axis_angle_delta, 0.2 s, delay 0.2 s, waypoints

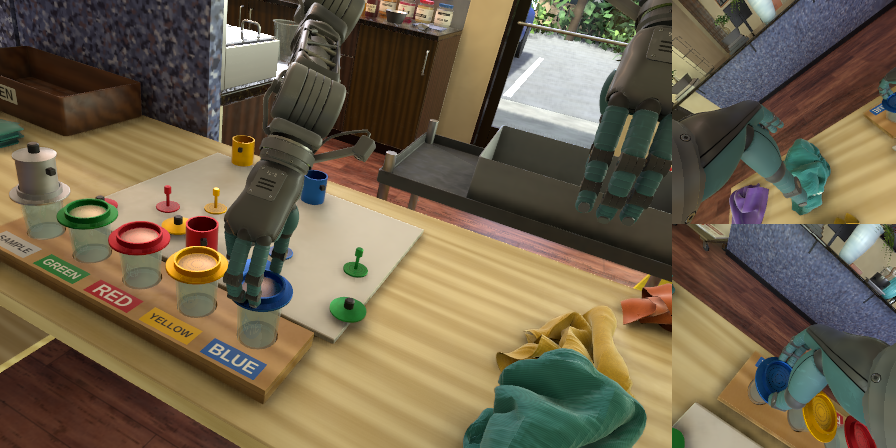R 673 -91 114, 0 0 -100, 100 8 0, 52, tips 15 12 124, 24 79 125, 6 80 125, -11 43 56. L 596 207 323, 0 0 -100, -100 0 0, 96, tips 15 12 123, 21 -106 124, 4 -106 125, -13 -107 122. Camera 1085 153 471, -81 -32 -49, -44 88 15

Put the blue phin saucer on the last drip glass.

right position: -0.1 0.1 -0.7; rotation: 0.30 -0.73 -0.62 0.2; gripper: 3.7; thumb: 0.1 1.2 -0.1; index: 0.0 -0.7 0.0; middle: 0.0 -0.4 0.0; ring: 0.1 -0.1 0.1
left position: 0.0 0.0 0.0
